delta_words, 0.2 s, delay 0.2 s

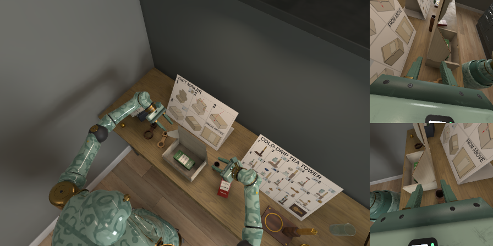R 135 1118 325, -63 57 53, 64 0 77, 45. L -131 1117 546, 64 57 -52, -64 0 -77, 45. Base. Camera 1280, -3 89 45, 100 3 0

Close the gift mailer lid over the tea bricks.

R left 18 away 12 tipaway 0 L right 14 near 15 tipaway 0 B500500500
